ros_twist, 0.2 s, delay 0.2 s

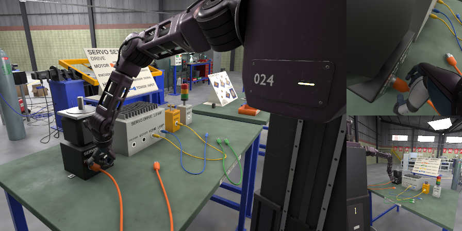R 255 -591 57, 55 -15 -82, -82 -30 -50, 24, tips 13 14 91, 13 65 92, 6 36 63, -8 34 55, -18 33 50. Base. Camera 435 155 471, -56 -78 -29, -81 59 -1

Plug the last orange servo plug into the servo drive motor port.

twist: {linear: {x: -0.024, y: 0.063, z: 0.043}, angular: {x: 0.00, y: 0.00, z: 0.00}}
gripper: {position: 0.025}
thumb: {thumb_x: 0.000, thumb_y: 0.000, thumb_z: 0.000}
index: {index_x: 0.000, index_y: 0.000, index_z: 0.000}
middle: {middle_x: 0.000, middle_y: 0.000, middle_z: 0.000}
ring: {ring_x: 0.000, ring_y: 0.000, ring_z: 0.000}
little: {little_x: 0.000, little_y: 0.000, little_z: 0.000}
cmd_vel: {linear: {x: 0.000, y: 0.000}, angular: {z: 0.00}}
